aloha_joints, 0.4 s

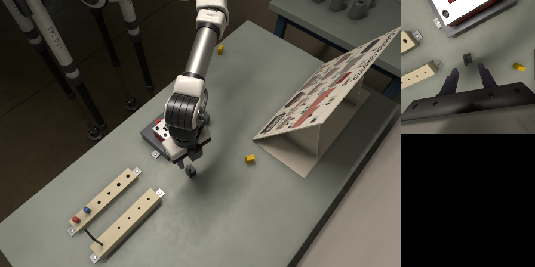R joints -28 104 100 94 77 80 -51, 758 -166 100, 0 0 -100, 21 98 1, 46. Torso joints 670. Base. Camera 1019 -389 823, -35 36 -87, 74 67 -2
[-0.491, 1.808, 1.739, 1.636, 1.348, 1.394, -0.891, 0.42, 0.670, 0.000, 0.000, 0.000]

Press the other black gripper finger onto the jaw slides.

[-0.480, 1.781, 1.775, 1.635, 1.377, 1.364, -0.937, 0.42, 0.670, 0.000, 0.000, 0.000]
